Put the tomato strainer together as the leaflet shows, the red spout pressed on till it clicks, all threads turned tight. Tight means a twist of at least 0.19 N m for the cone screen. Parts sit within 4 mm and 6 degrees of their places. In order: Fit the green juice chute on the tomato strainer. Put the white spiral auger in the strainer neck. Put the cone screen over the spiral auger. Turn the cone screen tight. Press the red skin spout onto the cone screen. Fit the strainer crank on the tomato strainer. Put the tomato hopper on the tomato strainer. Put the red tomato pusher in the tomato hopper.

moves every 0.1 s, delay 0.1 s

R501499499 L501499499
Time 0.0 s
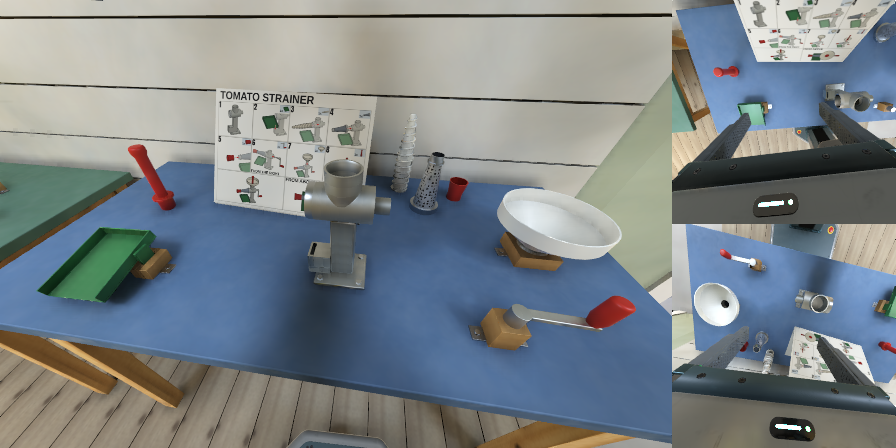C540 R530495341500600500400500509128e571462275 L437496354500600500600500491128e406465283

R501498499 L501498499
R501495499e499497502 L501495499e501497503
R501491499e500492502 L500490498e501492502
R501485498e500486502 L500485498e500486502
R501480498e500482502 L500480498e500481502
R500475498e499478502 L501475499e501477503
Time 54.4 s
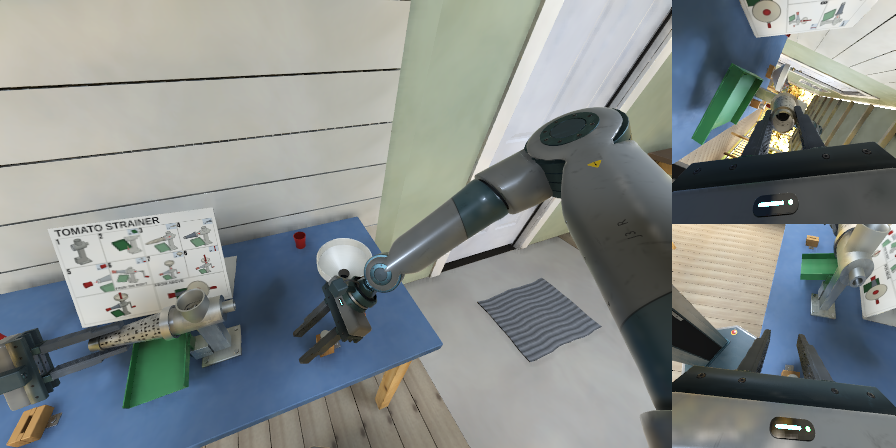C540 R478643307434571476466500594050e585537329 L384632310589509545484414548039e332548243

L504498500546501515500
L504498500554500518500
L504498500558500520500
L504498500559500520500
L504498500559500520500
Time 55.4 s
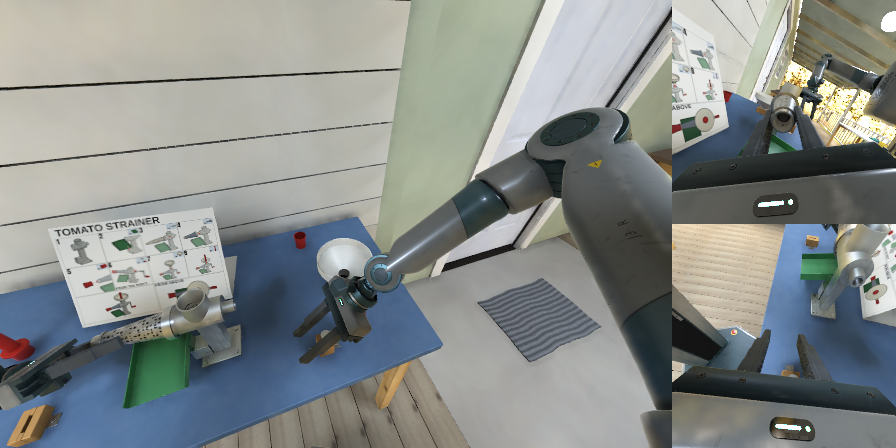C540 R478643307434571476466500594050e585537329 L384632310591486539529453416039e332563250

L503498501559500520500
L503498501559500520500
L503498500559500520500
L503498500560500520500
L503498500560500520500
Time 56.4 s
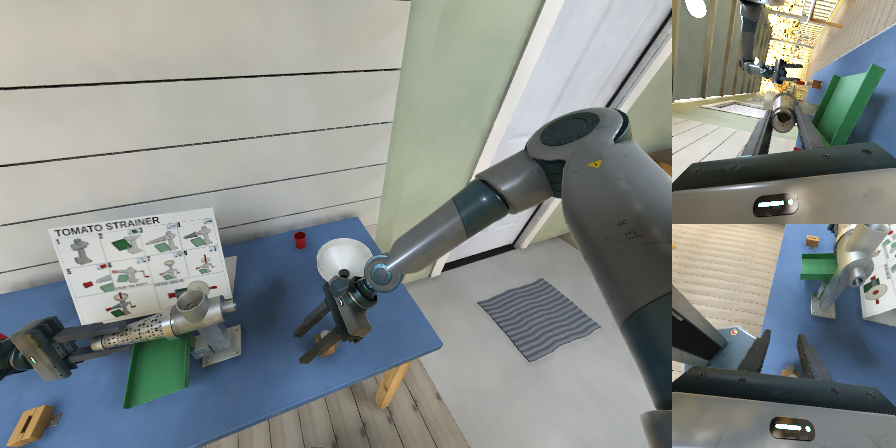C540 R478643307434571476466500594050e585537329 L384632310599496517508597477039e333565253

L502497500560500520500
L502497500560500520500
Re499502500 L502497500559500520500e498484486
L502497500559500520500
L502498500559500520500
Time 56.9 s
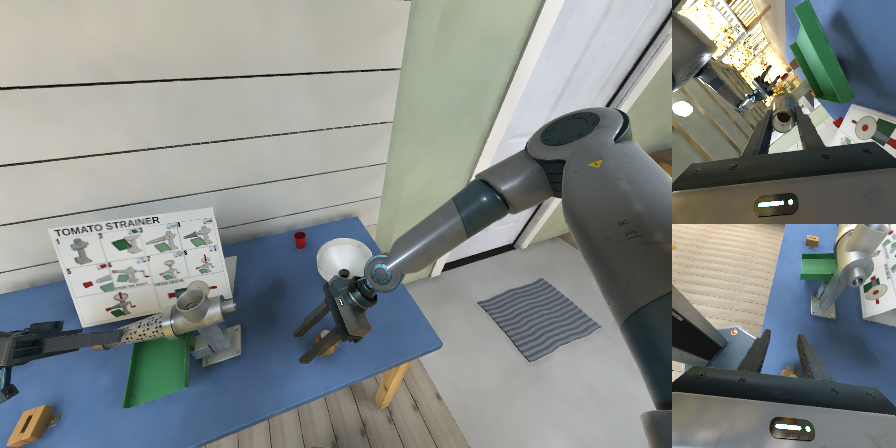C540 R478642307434571476466500594050e585537329 L385631310598510519481579558039e332557249

L502498499559500520500
L501498499557500519500
L501498499549500517500
L501498499539500513500
L501498499524500508500
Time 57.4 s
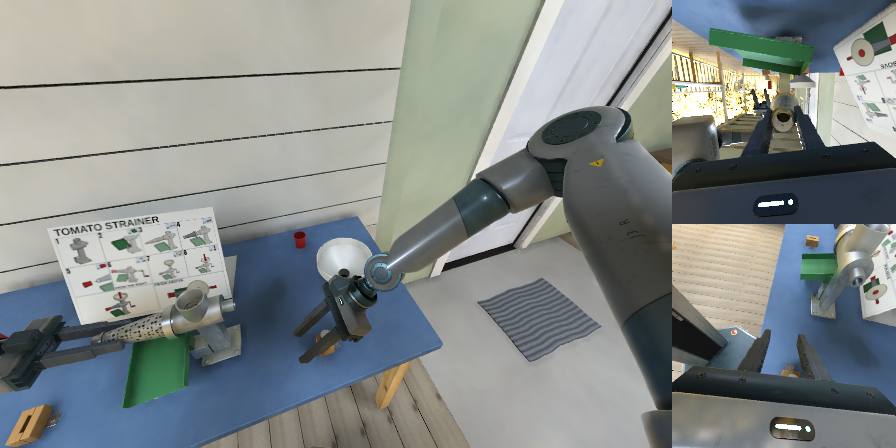C540 R478642307434571476466500594050e585537329 L385631310594516531468507594039e332550242

L501498499512500504500
hold
hold
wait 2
L501498499500500500510
hold
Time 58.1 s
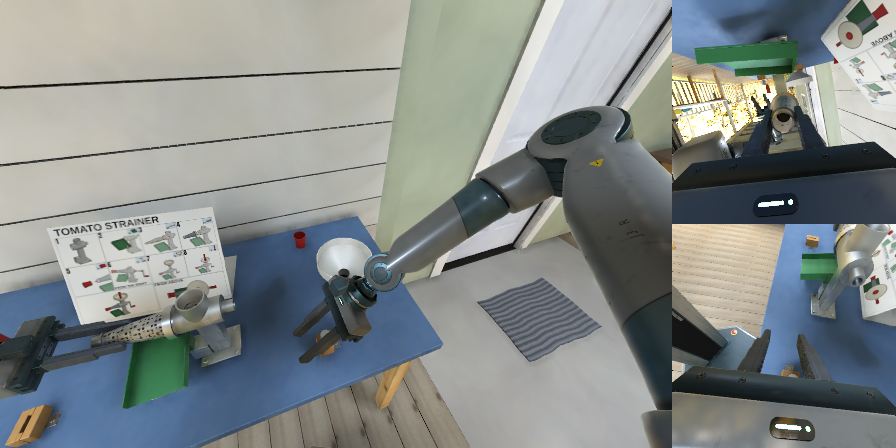C540 R478642307434571476466500594050e585537329 L384631310593516533468491594039e332549241

hold
L501499499
L501499499501500498500
L501499500503501494500
L501499500503501493500
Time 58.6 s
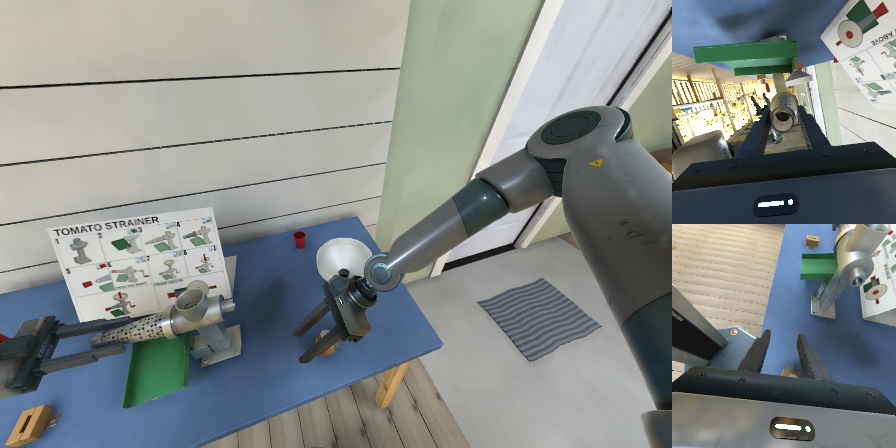C540 R478642307434571476466500594050e585537329 L384631311593515533468491594049e332550241

L501500500502501494500
L501499499
hold
hold
hold
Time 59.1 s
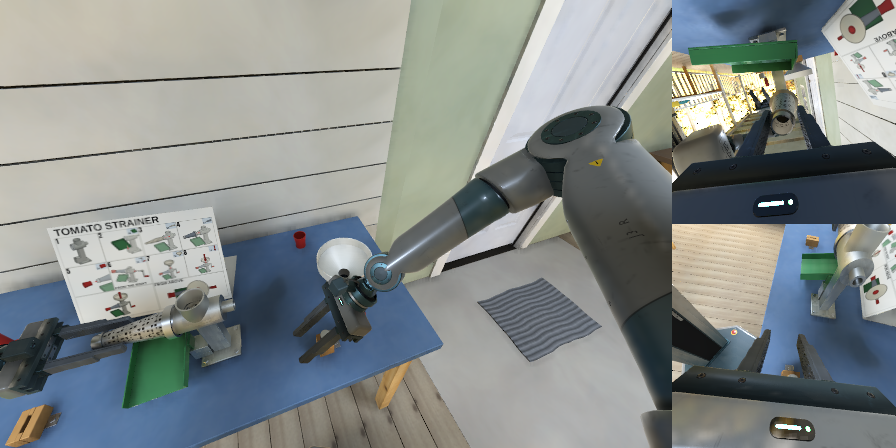C540 R478642307434571476466500594050e585537329 L384631311594508532468491594049e332553244

hold
hold
hold
L501500499
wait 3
L501499499502500496500
L501499500499500491500
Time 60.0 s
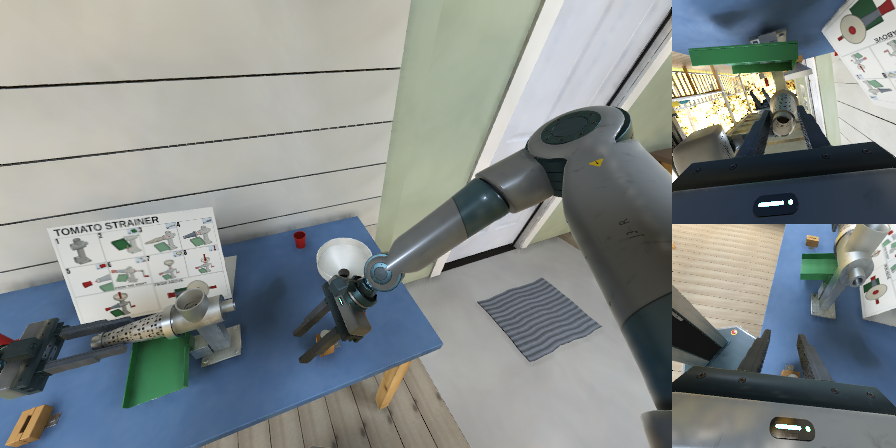C540 R478642307434571476466500594050e585537329 L384631311594508532468491594049e332554244

L501499500481500485500
L501499500459500481500
L501498499443500478500
L501498499436500477500
L501498498434499477500
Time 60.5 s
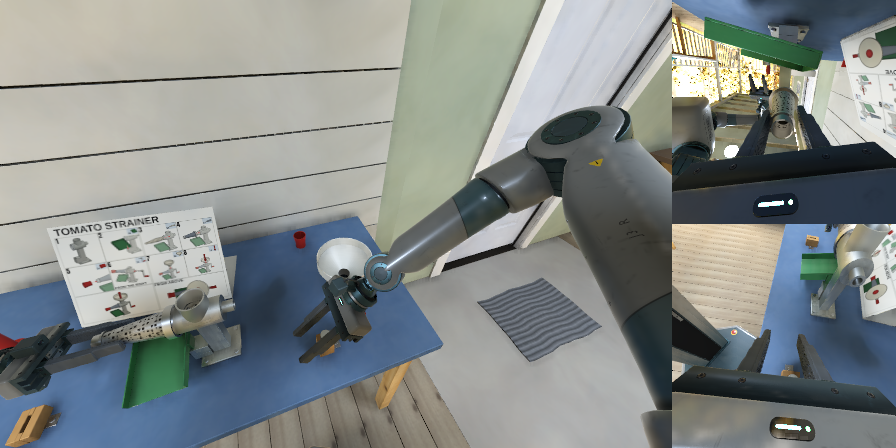C540 R478642307434571476466500594050e585537329 L385631311595500532470531590049e332558247

L501498499433500477500
L501499499432500477500
L501499499432500477500
L501499499433500477500
L501499499433500477500
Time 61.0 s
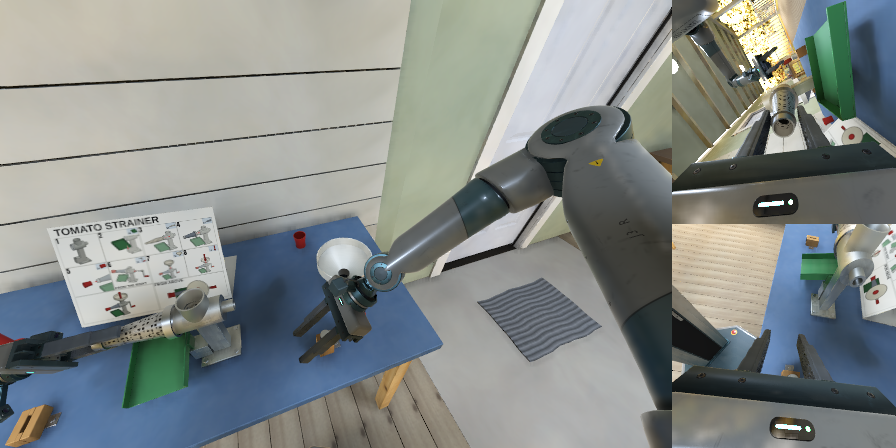C540 R478642307434571476466500594050e585537329 L385631311595500532493598521049e332558248

L501499499433500477500
L501499499432500477500
L501499499432500477500
L501499499433500477500
L500499499433500477500
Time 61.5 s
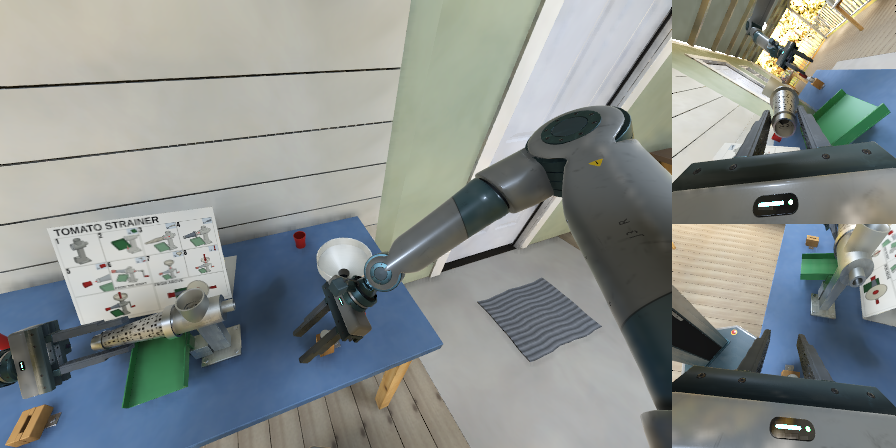C540 R478642307434571476466500594050e585537329 L385631311595500532523569431049e332557248

L500498499433500477500
L501499499432500477500
L501499499432500477500
L501499499433500477500
L501499499433500477500
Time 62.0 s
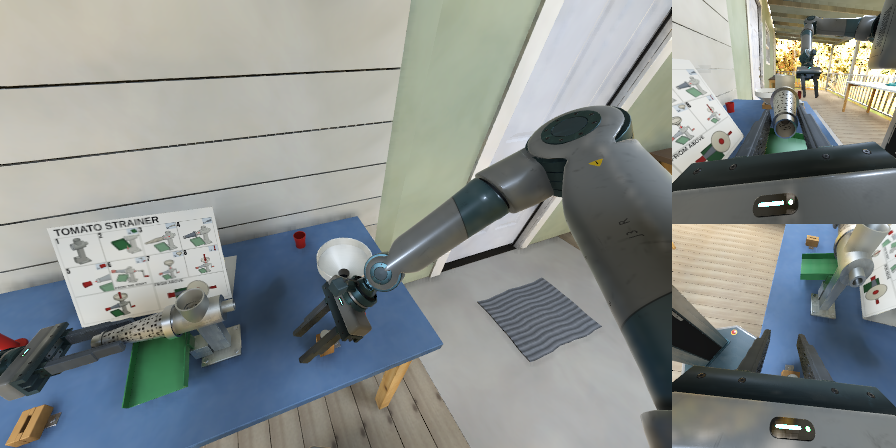C540 R478642307434571476466500594050e585537329 L385631311595500532531472409049e332557248

L501498499433500477500
L501499499436500478500
L501498499454500484500
L501499499
L501499499491500497500
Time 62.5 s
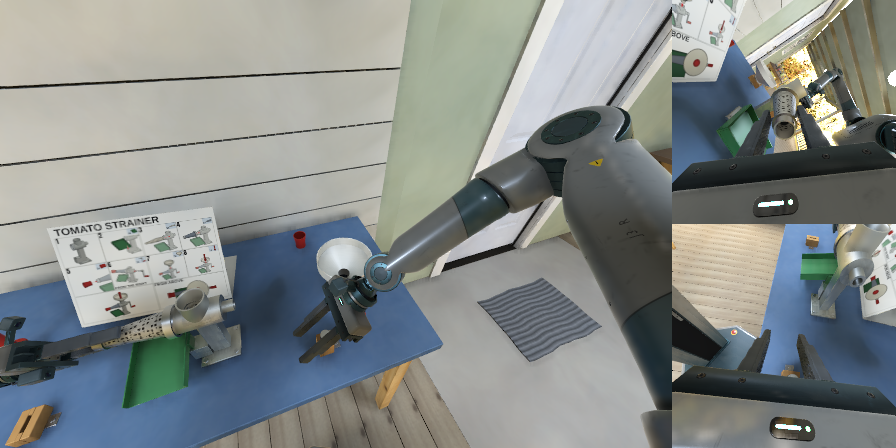C540 R478642307434571476466500594050e585537329 L385631311595500532510405470049e332557249

Re500502501 L501499499498500499460e500503497
L501499499500500500460
L501499499500500500460
hold
hold
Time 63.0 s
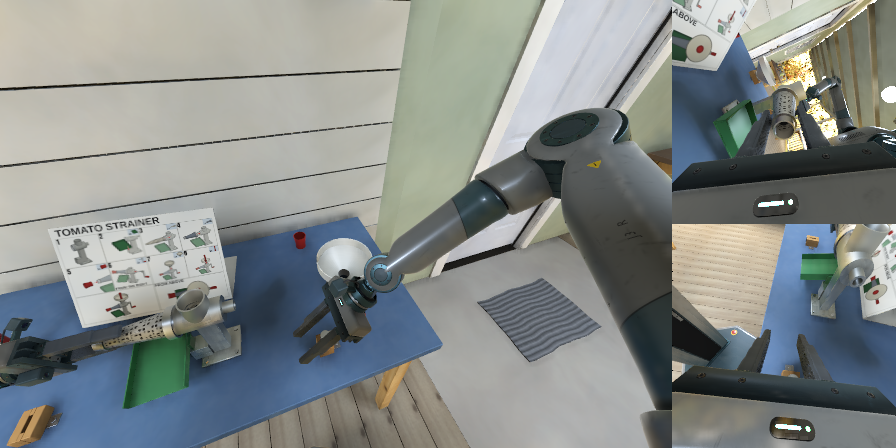C540 R478643307434571476466500594050e585538329 L384632311595500532508403478049e332558248

L501499499500500500460
L501499499504500502500
L501499499522500508500
L501499499543500515500
L501499499558500520500
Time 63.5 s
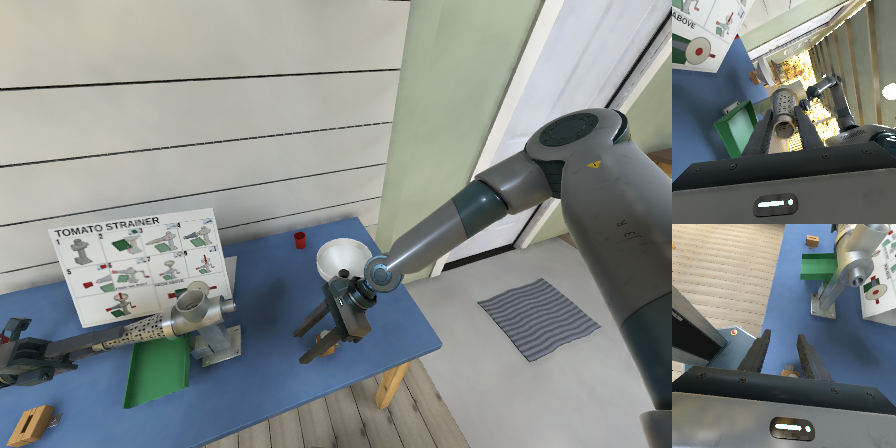C540 R478643307434571476466500594050e585538329 L384632311595500532510405471039e332558248

L501500499565500523500
L501500499567500523500
L500500499568500524500
L500500500568500524500
L500500500568499524500
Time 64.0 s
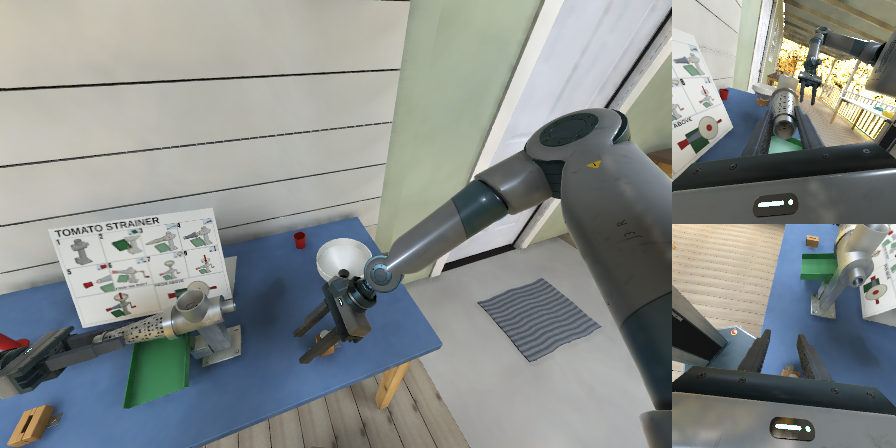C540 R478643307434571476466500594050e585538329 L385632311595499532530469410039e332558248

L500501500568499524500
L500501500568499524500
L499500501568499524500
L499500501568499524500
L499500501568499524500
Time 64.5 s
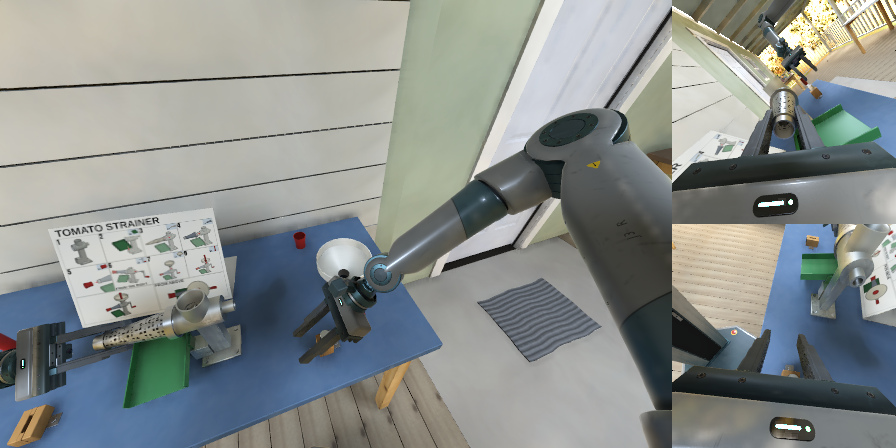C540 R477643307434571476466500594050e585538329 L385632311595499531524566429039e332558248

L499500501568499524500
L499500501569499524500
L498499501569499523500
L498499501569499523500
L498499501566499522500
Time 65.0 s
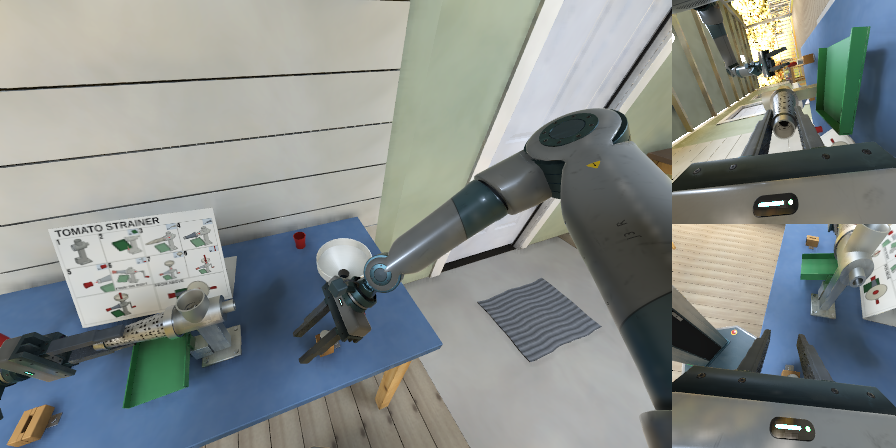C540 R477643307434571476466500594050e585538329 L385632311595500531494598518039e332558248

L498498501554499518500
L498498501540499513500
L498498501530499510500
L498498501525499508500
L498498501524499508500
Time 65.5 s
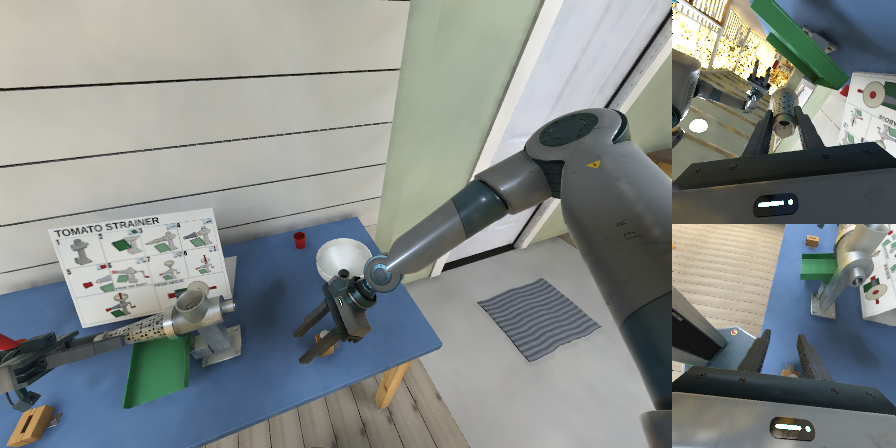C540 R477643307434571476466500594050e585538329 L385632311595500531474558577039e332558248

L498498500526500509500
L499498500539500513500
L499498500549500517500
L499498500541500514500
L500499500525500509500
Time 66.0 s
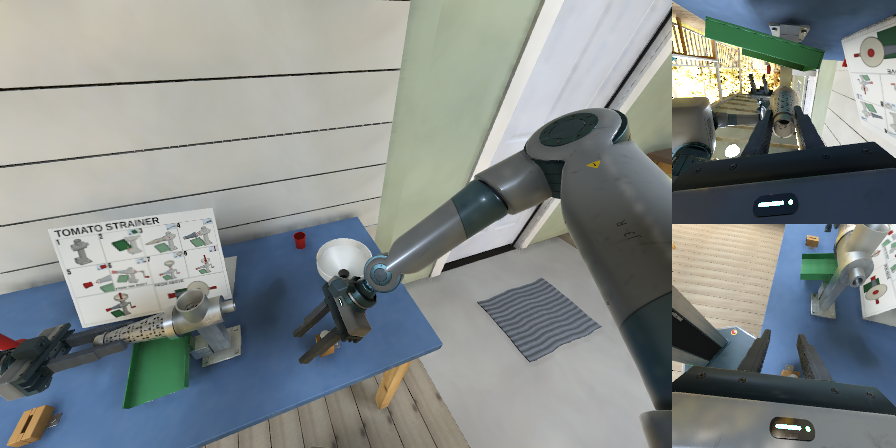C540 R477643307434571476466500594050e585538329 L385632311595500531469514594039e332558248

hold
hold
hold
hold
L501499499500500500500
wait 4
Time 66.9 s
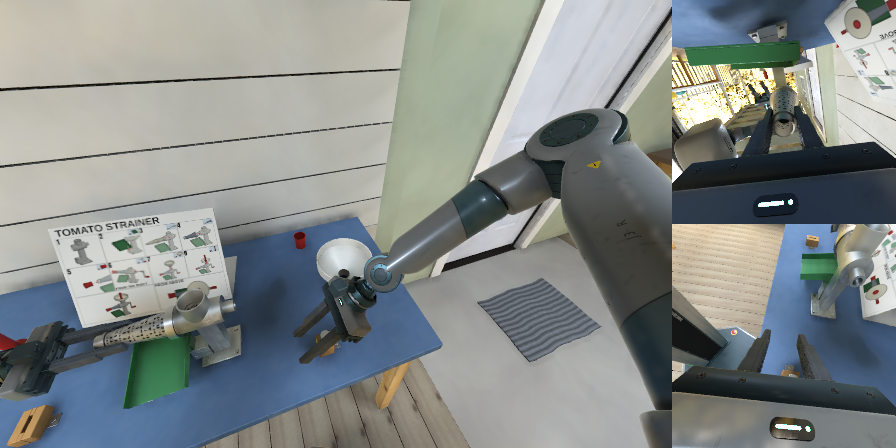C540 R478643307434571476466500594050e585538329 L385632311595500532469492595038e332558248

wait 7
L501499499500500500511
hold
hold
hold
L501499499498500499500
L501499500482500494500
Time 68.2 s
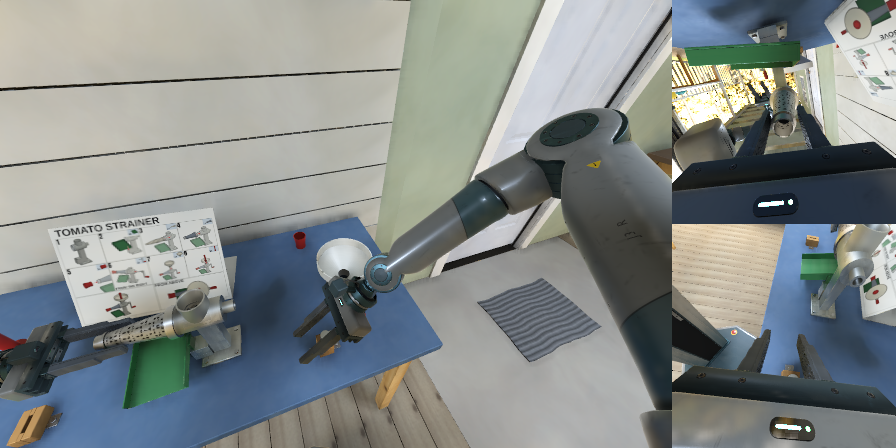C540 R478643307434571476466500594050e585538329 L385632310595500532469492595049e332558248

L501499501461499487500
L501499500445499482500
L501499499437500479500
L501499499435500478500
L501499499436500478500
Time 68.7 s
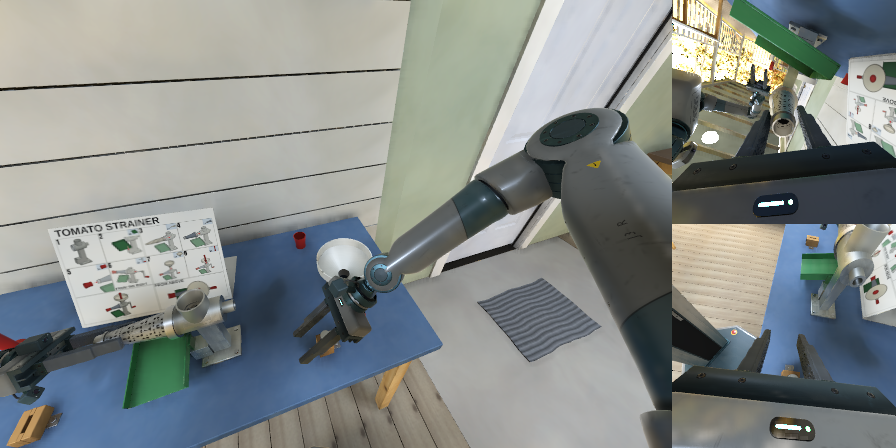C540 R478643307434571476466500594050e585537329 L385632311595501532473555579049e332558248

L501499499453500484500
L501499499474500491500
hold
L501499499497500500460
L501499499500500500460
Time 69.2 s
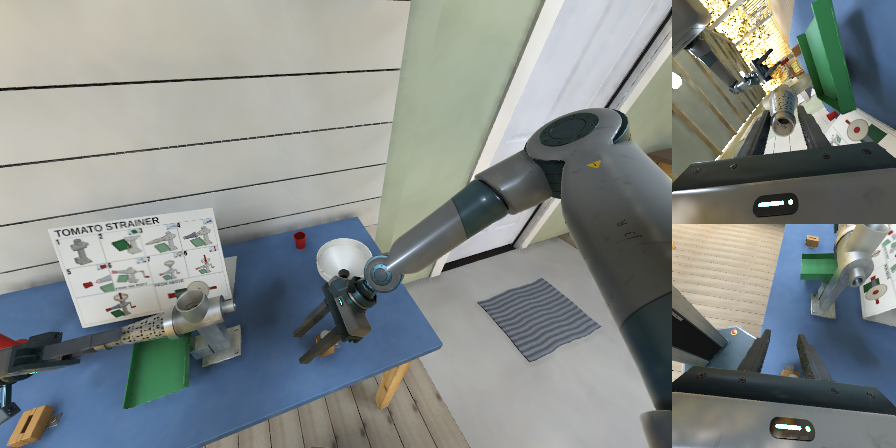C540 R478643307434571476466500594050e585537329 L385632311595500531486590541048e332558248

L500500499500499501461
hold
L500500499503500501500
L500500499520500507500
L500500499539500514500
L501499498495500498500
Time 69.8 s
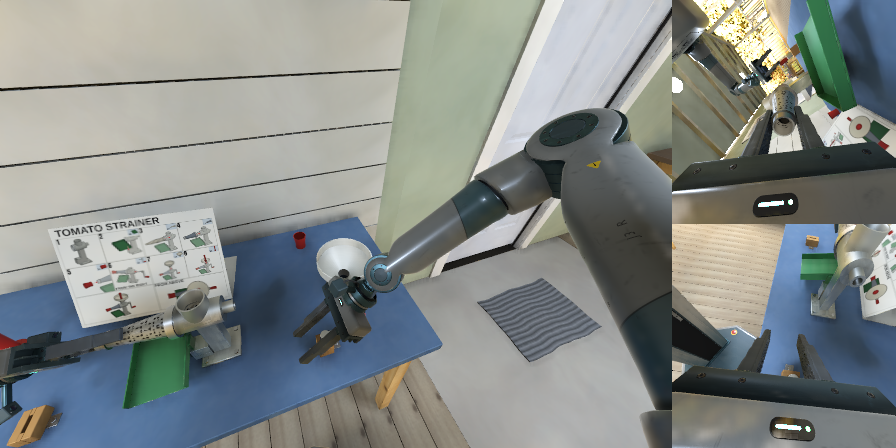C540 R478643307434571476466500594050e585538329 L384632311595500531484585549039e332558248

L502499499481500494500
hold
L502499500
hold
L502498500498500499523
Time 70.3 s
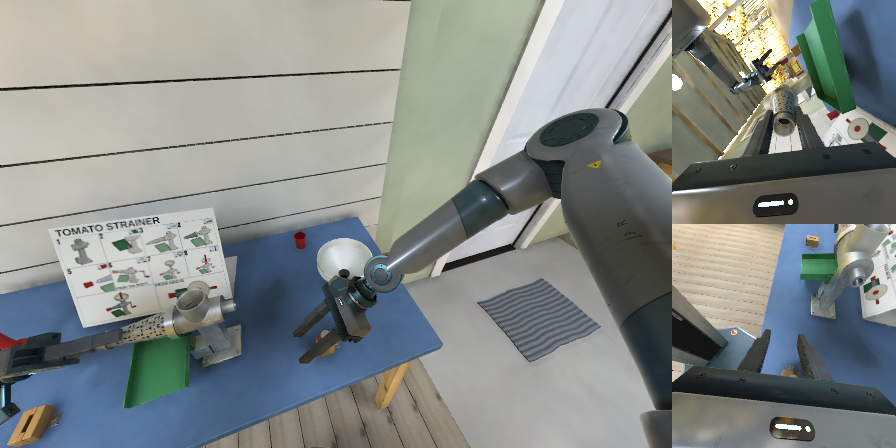C540 R478643307434571476466500594050e585538329 L384632311595500531486590542038e332558248

hold
hold
L501499499
L495499496
L480499491
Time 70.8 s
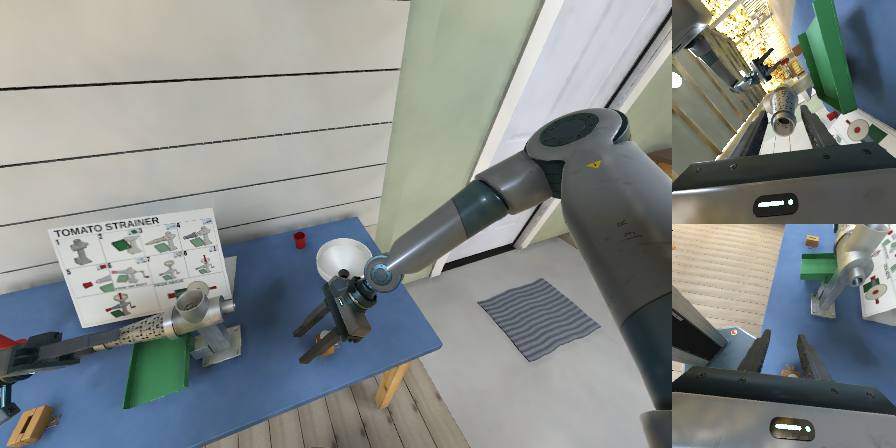C540 R478643307434571476466500594050e585538329 L385632311595500531487590541061e332558248

L465499486
L455499483
L456496487502501504500
L465490499508501512500
L476484513514502522500
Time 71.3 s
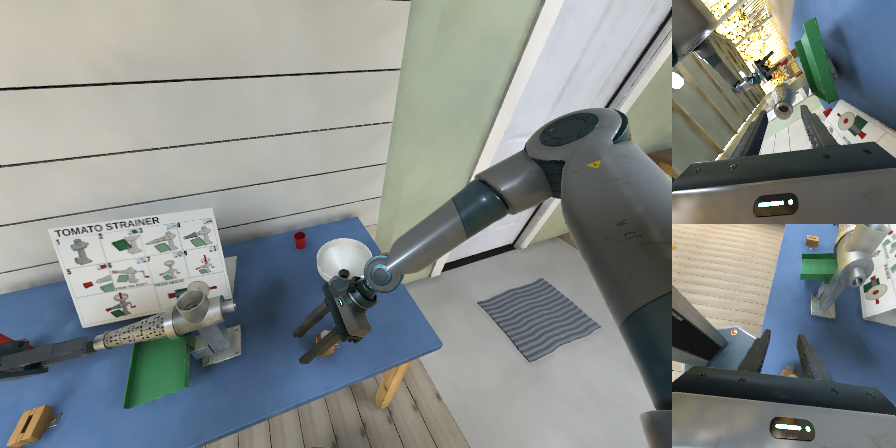C540 R478643307434571476466500594050e585537329 L369632306595502531485590542061e332558248

L485478524519504530500
L490475530522507535460
L491474533523509537460
L492474535522512538460
L494475535521514536474
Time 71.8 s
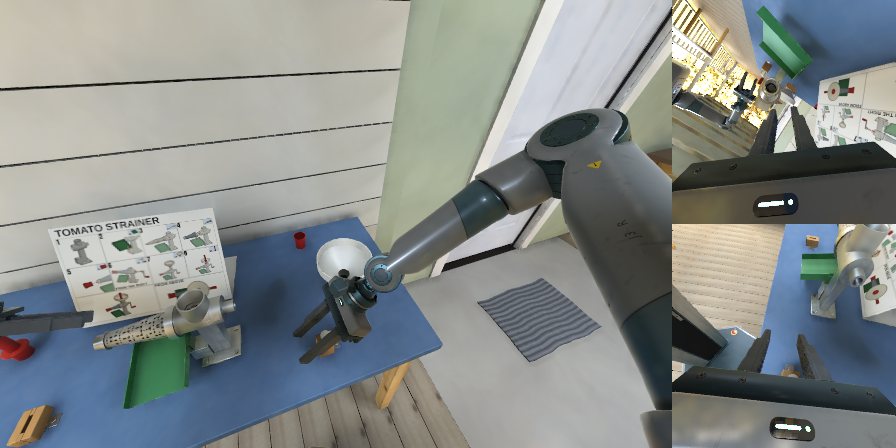C540 R478643307434571476466500594050e585538329 L363623317589535528456560567018e332544242

L498477536519515534500
L503480536516515531500
L509483537514515528500e500502506
L516486537511515525500
L523490539510514522500
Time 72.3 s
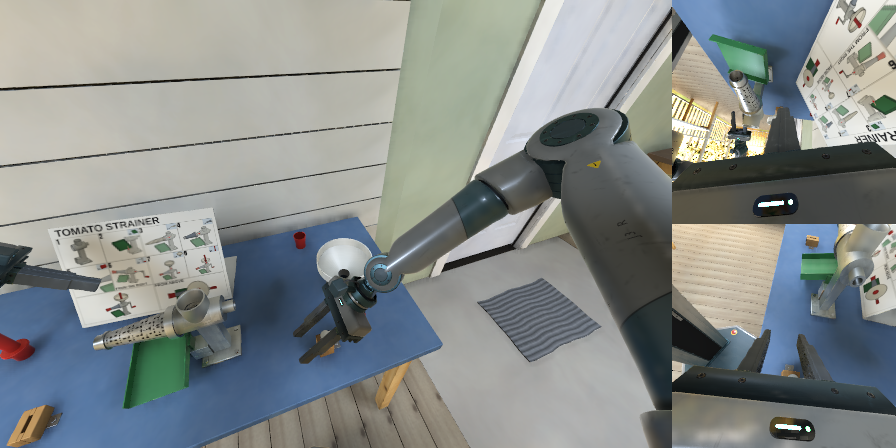C540 R478643307434571476466500594050e585537329 L364615332571567522455519587000e333537240

L530494539508513518500
L537498540507511515500
L545502541505509512500
L551505542504508510500
L557508542503506508500
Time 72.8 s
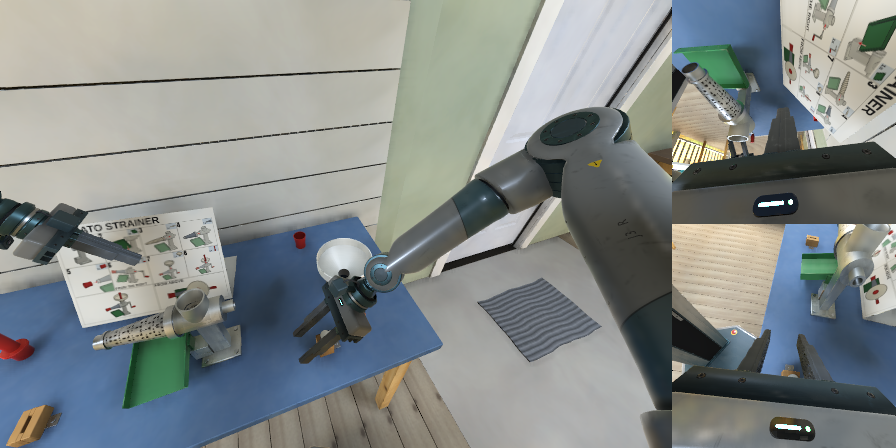C540 R478642307434571476466500594050e585537329 L378614349557580518469501595000e332550251

L561510543502505507500e518567560
L564511543502504506500e525559564
L565511543502504505500
L566512543502504505500
L565512543502504505500
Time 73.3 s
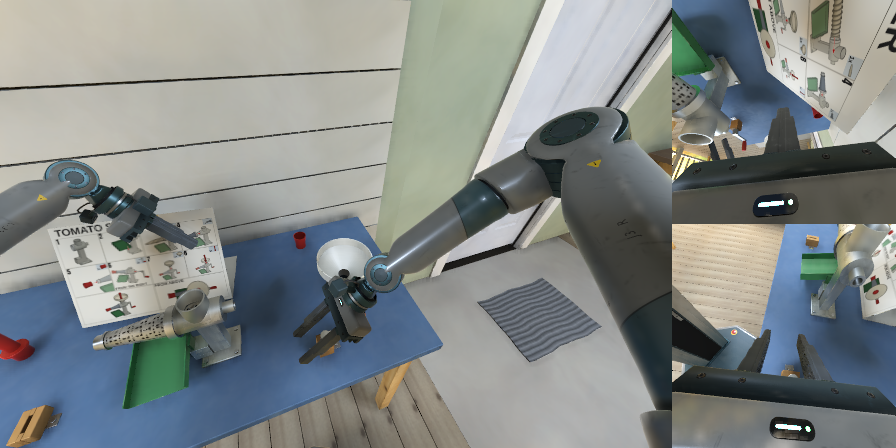C540 R478643307434571476466500594050e585537329 L404619367551585516477496597000e340576275

L565512543502504505500
L565511543502504505500
L565512543502504505500
L565512542502504505500
L563514542502505506500
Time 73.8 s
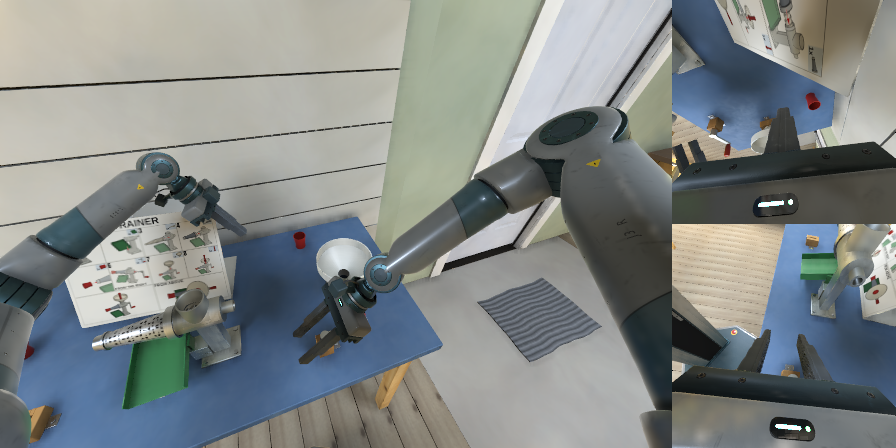C540 R477643307434571476466500594050e584537328 L431625386546588514483493598000e359589302

L560516542502507508500
L554521541502511512500
L547526541503515516500
L538533540503521520500
L530537539502525523500
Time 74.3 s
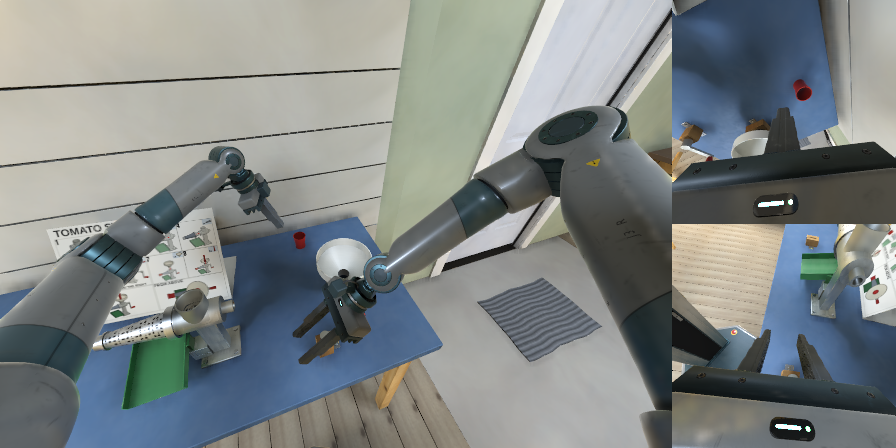C540 R477643307434571476466500594050e584537328 L454634403534593510500490599000e384590324

L522538536500528524500
L516536533498528524500
L511529526498523520500
L507521519498518516500
L502512510
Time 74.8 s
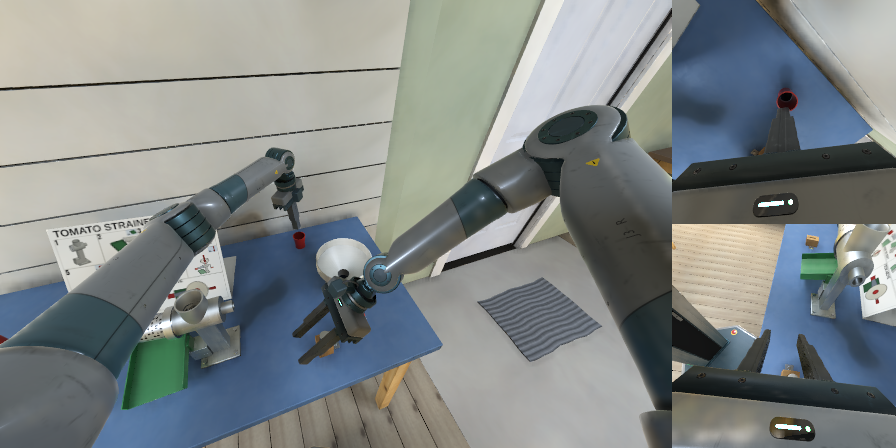C540 R477643306434571476466500594050e583537328 L462649418506600500538498592000e418583339

L499505503500505505500
L497502500
hold
hold
hold
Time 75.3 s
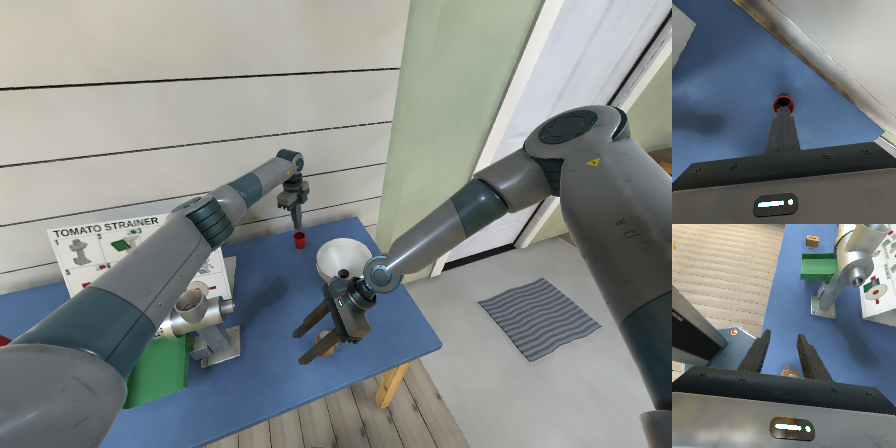C540 R477643307434571476466500594050e584537328 L463651420500600500544501590000e429580342

L500514497501502500500
L500527497501503500500
L500535497
L500531498500502499500
L500523498
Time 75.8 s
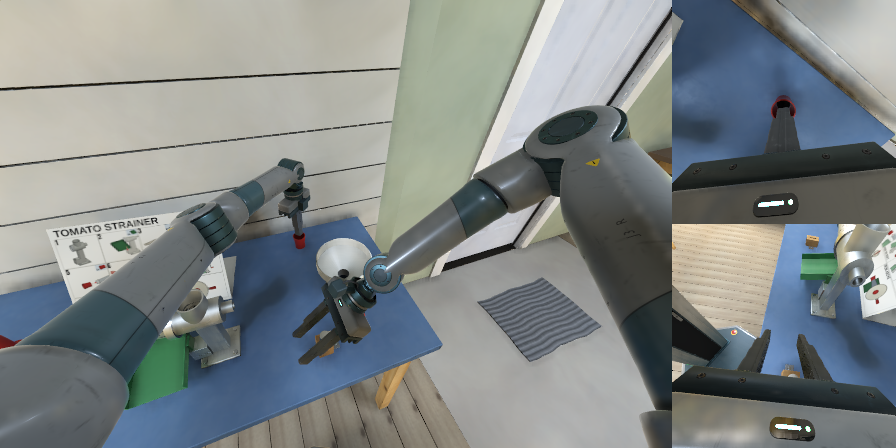C540 R477643307434571476466500594050e584537328 L463660420500600500546500589000e430584341

L500514498501500500519
L500506497501500500500
hold
L500499498
hold
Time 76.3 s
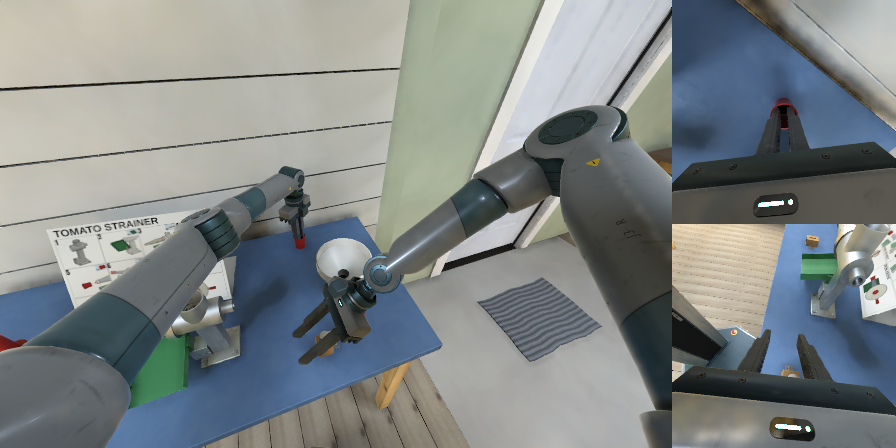C540 R477643307434571476466500594050e583537328 L463665420500600501547499588013e431587340

hold
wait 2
R513494501 L500483496500499499500
R527487503 L499467493499498497500
R544480505 L495453484499491491500
R554475505 L492448473497485484500
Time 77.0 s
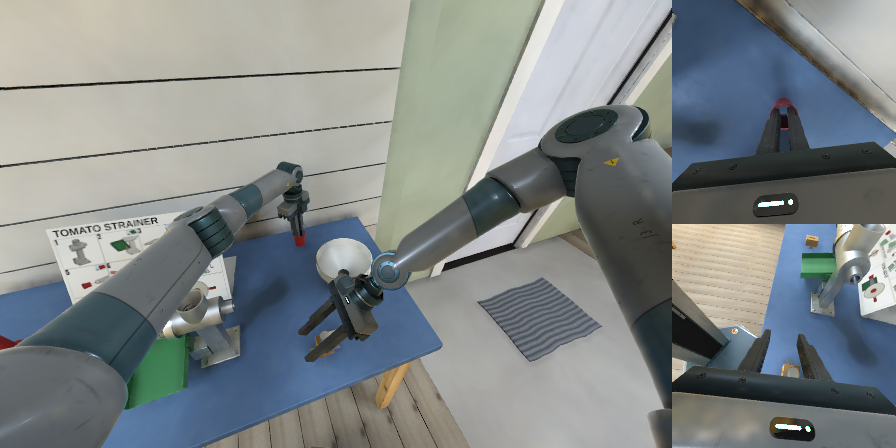C540 R482640307434571476466500594050e588536326 L463659419502600500545499589013e428585340

R562472506 L486445462495479477500e425510479
R566470507e587510453 L483441454492475472500e422515471
R570469508e588517445 L481438450489473470500e424515465
R572469508e583521439 L480435448486473469500
R574469508 L480435447483474468500
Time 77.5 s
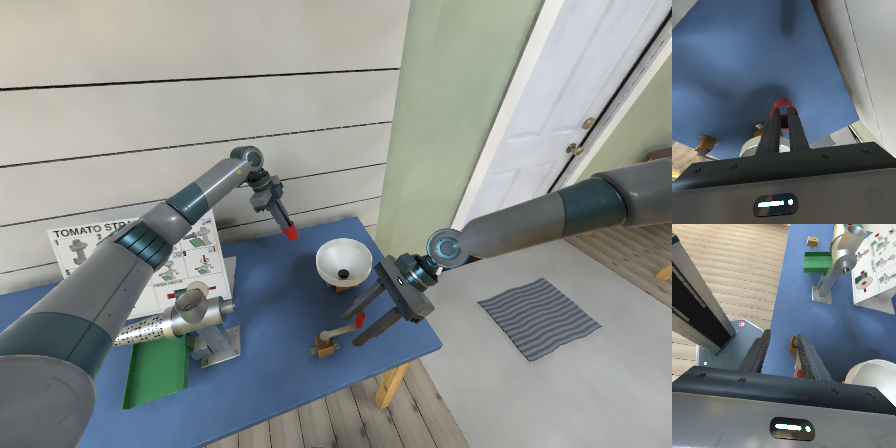C540 R509629311433571476466500594050e621536310 L457636403536593498513497599013e397589331

R574468509 L479436446480475467500
R573468509 L477440445477476467500
R572467509 L474443445475478468500
R572468508e533499447 L470449447473481468500
R572467508 L466454451472483468500
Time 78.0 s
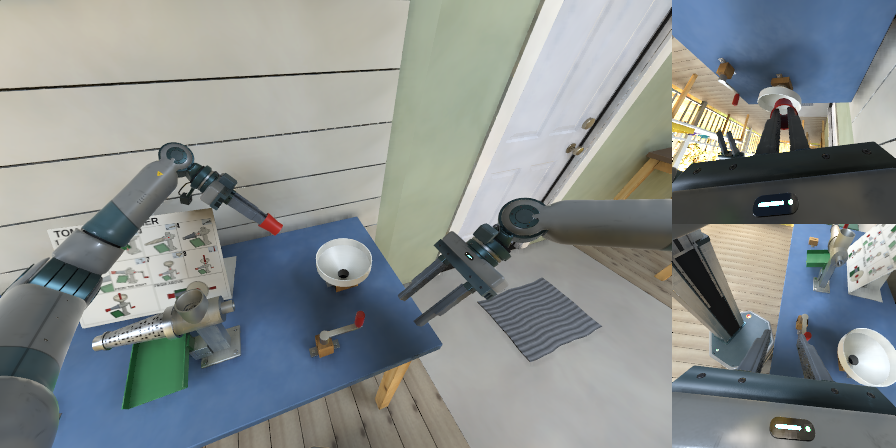C540 R539615315433571476466500594050e647541284 L447611381574567495483527595014e370594312

R572467508 L462460457470485468500
R572467509 L459464462469487468500
R572468509e514499466 L456468466468490469500
R570469509 L455470469469493470500
R559473507 L461475474473496474500
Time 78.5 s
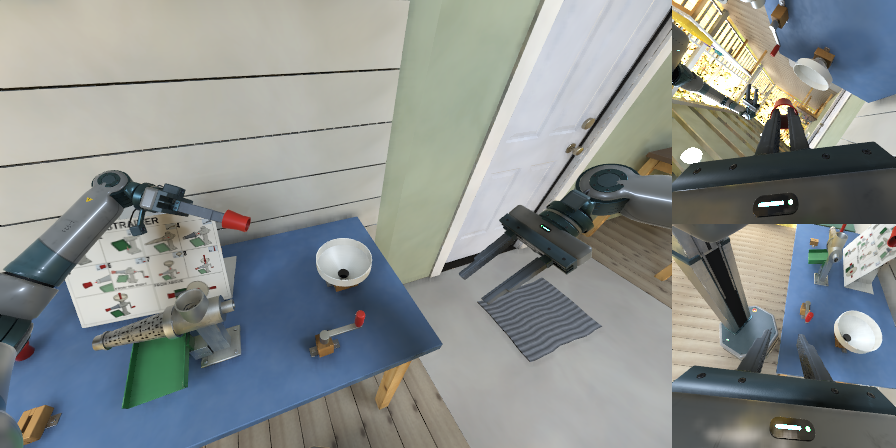C540 R569602319433570476466500594050e657541264 L431595365596525492487571569014e354598290

R545479505 L469480480479498480500
R528487503 L481488487487499487500
L490493494493500493500
hold
hold
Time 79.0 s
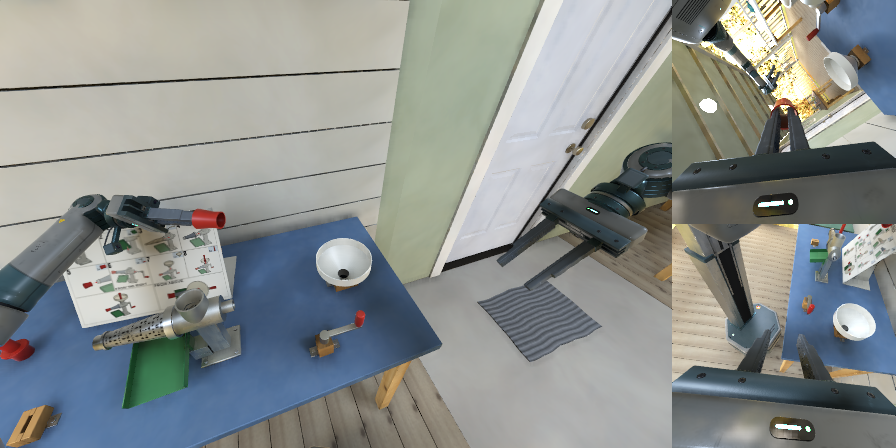C540 R584595321433570476466500594050e659541257 L421589359600501492503586550014e349600280

hold
L500499498
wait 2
L499500498
R499500499
hold
